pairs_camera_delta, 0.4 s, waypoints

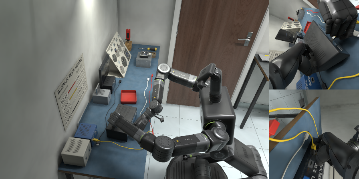R -14 271 1394, -71 44 55, -22 60 -77, 4, tips 21 33 107, 19 58 109, 6 45 62, -10 43 55, -22 42 50. L -130 237 1356, -35 67 66, -26 60 -75, 11, tips 17 -28 106, 17 -66 108, 6 -44 74, -10 -40 66, -22 -39 59. Base. Camera 1112, 2 -78 -62

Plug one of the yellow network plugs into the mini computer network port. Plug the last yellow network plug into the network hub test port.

R: position x=-6 y=-1 z=+2 rotation rx=+0.0 ry=+0.0 rz=+0.1 grip=-4 thumb thumb_x=+1 thumb_y=+17 thumb_z=-10 index index_x=+3 index_y=-15 index_z=-9 middle middle_x=+0 middle_y=+0 middle_z=+1 ring ring_x=+0 ring_y=+1 ring_z=+0 little little_x=+1 little_y=+0 little_z=+1 | L: position x=-1 y=+6 z=+4 rotation rx=-0.6 ry=+0.0 rz=+0.0 grip=+3 thumb thumb_x=+0 thumb_y=+0 thumb_z=+0 index index_x=-1 index_y=-5 index_z=+3 middle middle_x=+0 middle_y=+0 middle_z=+0 ring ring_x=+0 ring_y=+0 ring_z=+0 little little_x=+0 little_y=+0 little_z=+0 | base forward=+0 left=+0 turn_left=+0.0
